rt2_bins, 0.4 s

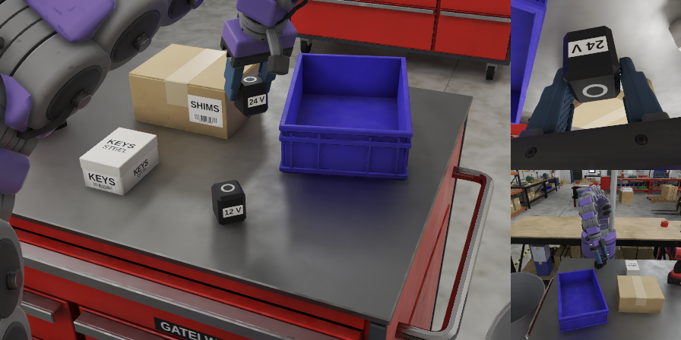R 647 -171 152, 33 23 -92, -54 84 2, 46. Camera -268 -290 578, 84 10 -53, 10 -99 -2

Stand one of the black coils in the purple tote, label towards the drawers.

0 166 79 127 128 127 32 157
